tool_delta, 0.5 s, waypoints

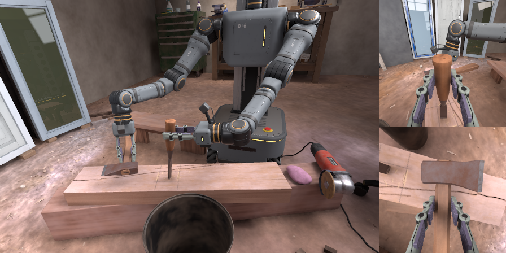R -270 444 675, 0 96 -27, -98 -5 -20, 32. L -82 316 621, -96 9 27, 27 -1 96, 31. Camera 741, -2 43 90, 100 5 0

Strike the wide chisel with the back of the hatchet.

R542481378445517461468 L499501500500500499469
